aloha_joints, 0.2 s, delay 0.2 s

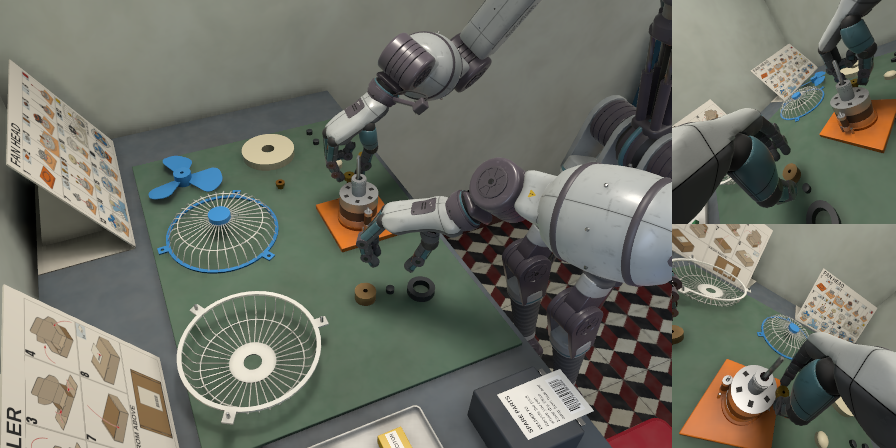R joints 21 28 -26 127 5 -94 45, 553 -169 109, 0 1 -100, 98 -19 0, 8, tips 21 38 153, 23 79 154, 8 54 89. L joints 77 54 -98 121 18 -42 64, 582 84 103, 17 -12 -98, -82 53 -21, 44, tips 21 -26 153, 34 -90 154, 9 -90 154. Torso joints 549. Base. Camera 943 701 844, -28 -68 -68, -92 40 -2
[1.337, 0.949, -1.705, 2.118, 0.309, -0.732, 1.119, 0.37, 0.021, -0.026, 0.153, 0.034, -0.090, 0.154, 0.009, -0.090, 0.154, 0.365, 0.493, -0.447, 2.217, 0.094, -1.636, 0.788, 0.07, 0.021, 0.038, 0.153, 0.023, 0.079, 0.154, 0.008, 0.054, 0.089, 0.549, 0.000, 0.000, 0.000]

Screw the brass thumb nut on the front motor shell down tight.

[1.337, 0.950, -1.705, 2.118, 0.309, -0.730, 1.119, 0.37, 0.021, -0.026, 0.153, 0.034, -0.090, 0.154, 0.009, -0.090, 0.154, 0.388, 0.666, -0.436, 2.186, 0.502, -1.356, 0.401, 0.05, 0.022, 0.040, 0.154, 0.023, 0.078, 0.155, 0.008, 0.054, 0.093, 0.549, 0.000, 0.000, 0.000]
